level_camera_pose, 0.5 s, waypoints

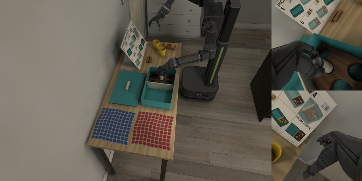R 109 1040 1658, 0 100 0, -98 0 20, 81, tips 13 -10 103, 18 89 104, 3 90 105, -11 90 102, -24 88 86. L 132 1130 1084, 0 100 0, 83 0 -56, 25, tips 13 -19 104, 20 -56 105, 5 -58 105, -9 -36 47, -18 -35 43. Base. Camera 1229, -6 77 63, 100 7 0
R527760665500600500402500520081t500500500i500500500m500500500r500500500l500500500 L533782521500600500583500444025t500500500i500500500m500500500r500500500l500500500 B500500500

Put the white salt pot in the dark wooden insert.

L533789521500600500583500444011t500486496i499508498m500507498l501501500
